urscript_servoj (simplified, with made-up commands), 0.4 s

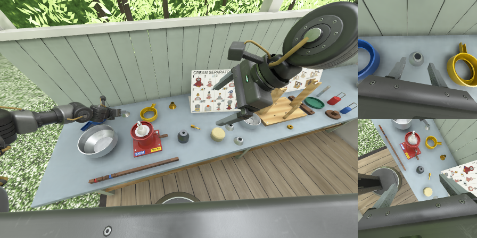R joints 169 25 -147 144 -13 11 -69, 372 -134 1204, 30 41 -86, 95 -10 28, 110. L joints 78 49 -113 84 -15 -24 -72, 690 380 842, 70 -7 -71, -10 -99 0, 58. Torso joints 759. Base. Camera 126 -3 1449, 62 -3 -78, -4 -100 0
right: servoj([2.9427, 0.4437, -2.5595, 2.5091, -0.2324, 0.2006, -1.2033])
right: rq_move(0)
left: servoj([1.3548, 0.8493, -1.9667, 1.4612, -0.2654, -0.4180, -1.2491])
left: rq_move(121)
set_torso([0.759])
set_base([0.000, 0.000, 0.0000])

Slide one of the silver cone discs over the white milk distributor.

left: servoj([1.3087, 0.7670, -1.9600, 1.3134, -0.2363, -0.3595, -1.2593])
set_base([0.000, 0.000, 0.0001])
